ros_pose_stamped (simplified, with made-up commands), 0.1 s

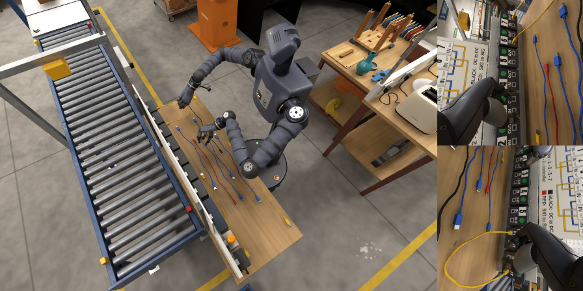R 537 -278 140, 58 -30 -76, 46 89 0, 14, tips 15 26 124, 15 67 125, 7 44 74, -10 40 66, -22 39 59. L 500 40 142, 48 43 -77, -76 65 -10, 14, tips 15 -26 125, 15 -67 126, 6 -43 74, -10 -41 66, -21 -39 60. Base. Camera 629 674 1227, -16 -46 -87, -93 37 -2
right_pose: {position: {x: 0.5373, y: -0.2776, z: 0.1400}, orientation: {x: 0.223, y: 0.910, z: -0.082, w: 0.339}}
right_gripper: {position: 0.0142}
right_thumb: {thumb_x: 0.0147, thumb_y: 0.0264, thumb_z: 0.1241}
right_index: {index_x: 0.0150, index_y: 0.0672, index_z: 0.1254}
right_middle: {middle_x: 0.0066, middle_y: 0.0440, middle_z: 0.0737}
right_ring: {ring_x: -0.0100, ring_y: 0.0405, ring_z: 0.0661}
right_little: {little_x: -0.0217, little_y: 0.0391, little_z: 0.0593}
left_pose: {position: {x: 0.5004, y: 0.0404, z: 0.1419}, orientation: {x: -0.409, y: 0.846, z: 0.097, w: 0.328}}
left_gripper: {position: 0.0144}
left_thumb: {thumb_x: 0.0147, thumb_y: -0.0259, thumb_z: 0.1247}
left_index: {index_x: 0.0153, index_y: -0.0673, index_z: 0.1255}
left_middle: {middle_x: 0.0063, middle_y: -0.0434, middle_z: 0.0742}
left_ring: {ring_x: -0.0098, ring_y: -0.0406, ring_z: 0.0657}
left_little: {little_x: -0.0210, little_y: -0.0389, little_z: 0.0597}
base: {forward: 0.0000, left: 0.0000, turn_left: 0.000}

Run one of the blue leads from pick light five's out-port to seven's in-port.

right_pose: {position: {x: 0.5201, y: -0.2603, z: 0.1339}, orientation: {x: 0.286, y: 0.892, z: -0.107, w: 0.333}}
right_gripper: {position: 0.0144}
right_thumb: {thumb_x: 0.0145, thumb_y: 0.0262, thumb_z: 0.1241}
right_index: {index_x: 0.0148, index_y: 0.0678, index_z: 0.1254}
right_middle: {middle_x: 0.0065, middle_y: 0.0441, middle_z: 0.0734}
right_ring: {ring_x: -0.0101, ring_y: 0.0402, ring_z: 0.0654}
right_little: {little_x: -0.0214, little_y: 0.0391, little_z: 0.0593}
left_pose: {position: {x: 0.4808, y: 0.0904, z: 0.1348}, orientation: {x: -0.462, y: 0.818, z: 0.129, w: 0.317}}
left_gripper: {position: 0.0140}
left_thumb: {thumb_x: 0.0148, thumb_y: -0.0259, thumb_z: 0.1247}
left_index: {index_x: 0.0152, index_y: -0.0670, index_z: 0.1255}
left_middle: {middle_x: 0.0062, middle_y: -0.0434, middle_z: 0.0744}
left_ring: {ring_x: -0.0099, ring_y: -0.0407, ring_z: 0.0657}
left_little: {little_x: -0.0207, little_y: -0.0388, little_z: 0.0598}
base: {forward: -0.0001, left: 0.0000, turn_left: 0.000}
